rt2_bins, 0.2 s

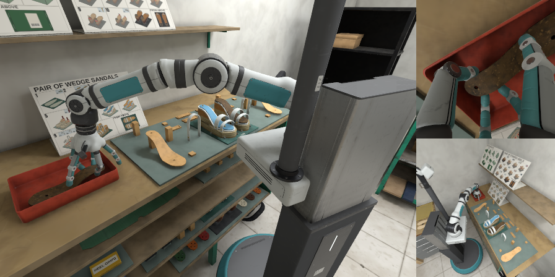R 331 713 43, -1 12 -99, 87 50 5, 48, tips 0 -33 147, 89 -29 145, 20 26 146, -18 24 146, -90 -29 145. Base. Camera -402 577 543, 79 -35 -51, -39 -92 2

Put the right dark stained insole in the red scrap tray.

0 128 128 128 128 128 128 180 128 117 132 128 128 128 129 137 131 128 136 131 128 128 128 128 128 128
